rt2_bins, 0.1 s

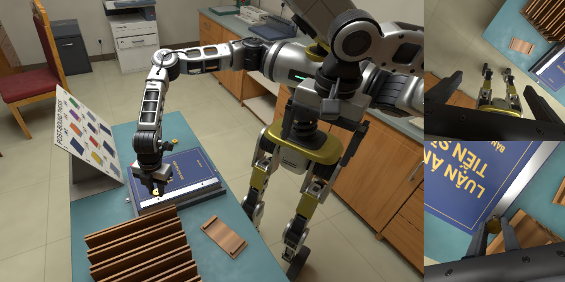R 509 -259 106, 0 0 -100, -37 93 0, 25. L 383 128 433, 0 0 -100, 0 -100 0, 110. Base. Camera 802 208 755, -60 -48 -64, -63 77 1

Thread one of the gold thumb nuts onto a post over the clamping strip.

0 128 129 125 128 128 128 221 128 128 128 128 128 128 0 128 128 128
